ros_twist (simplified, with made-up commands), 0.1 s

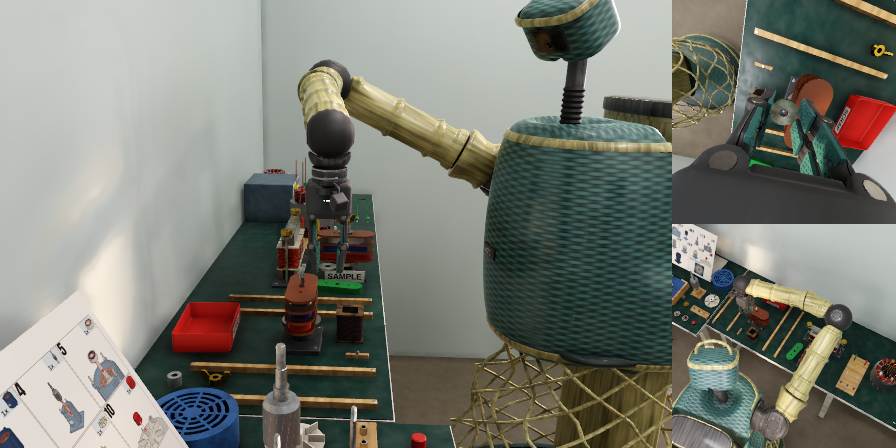R 572 152 184, 0 0 -100, 99 -15 0, 32. Base. Camera 676 1158 534, -11 -96 -27, -99 11 2

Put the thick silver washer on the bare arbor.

twist: {linear: {x: 0.131, y: -0.090, z: 0.000}, angular: {x: 0.00, y: 0.00, z: 0.00}}
gripper: {position: 0.022}
cmd_vel: {linear: {x: 0.000, y: 0.000}, angular: {z: 0.00}}
